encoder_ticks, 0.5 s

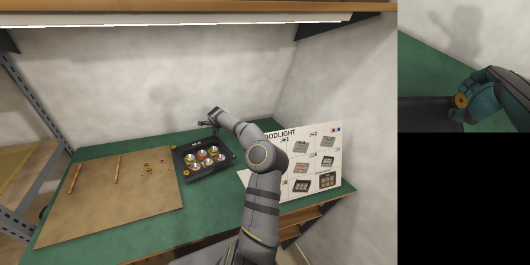R joints 44 51 52 70 -69 51 54, 638 -170 76, 1 0 -100, 83 -56 1, 33, tips 12 16 104, 18 62 105, 3 62 105. Torso joints 495. Base. Camera 22 131 620, 75 -24 -62, -31 -95 0
2548,2623,2643,2841,1266,2626,2659,33,12,16,104,18,62,105,3,62,105,495,0,0,2048

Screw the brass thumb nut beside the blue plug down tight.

2546,2627,2644,2833,1270,2634,2652,18,12,23,104,18,54,105,3,54,105,495,0,0,2048
